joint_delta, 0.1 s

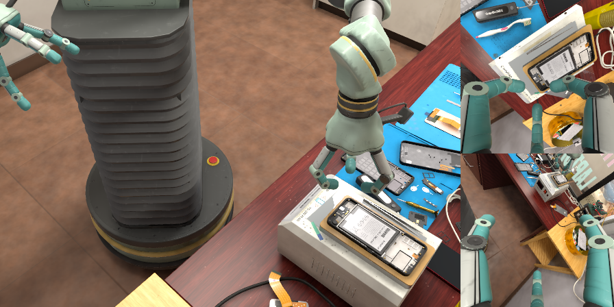R joints 62 41 -30 133 -121 100 -117, 417 -78 313, 28 74 -62, 96 -27 11, 142, tips 0 -82 147, 71 41 147, -71 41 147. L joints 99 51 -94 69 -125 104 30, 609 449 203, 18 7 -98, 69 71 18, 44, tips 0 30 133, 26 -15 133, -26 -15 133. Torso joints 301. Camera 1109 226 822, -68 2 -73, 3 100 0

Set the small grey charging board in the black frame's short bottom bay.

R500500499499500500499500 L511570519679434462629509t500504503i506496505m494496505
